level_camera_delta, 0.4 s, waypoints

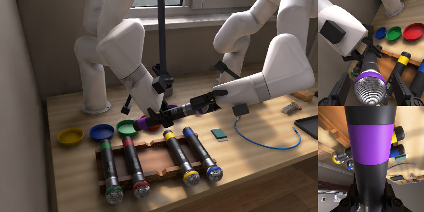R 36 410 616, 59 81 -2, 14 -8 99, 34. L 134 359 599, -86 48 17, 46 60 65, 72. Camera 585, 2 52 85, 100 -4 0

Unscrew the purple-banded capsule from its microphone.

R500499500500500500466 L500500500500500500461
